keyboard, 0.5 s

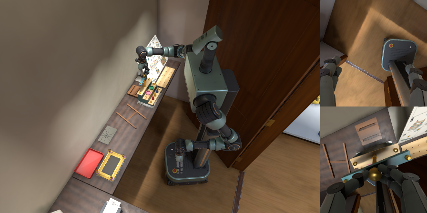R -122 1235 1210, 2 100 -3, 66 1 75, 16, tips 0 -17 145, 12 16 146, -12 17 146. L 143 1440 547, 1 100 -9, -10 9 99, 126, tips 0 75 145, 12 -74 147, -12 -74 147. Base. Camera 1513, 1 81 59, 100 -1 0

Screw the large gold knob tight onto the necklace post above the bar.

R> w1 e8 z7 thumb 0 -18 7 index 0 14 4 middle 0 16 5
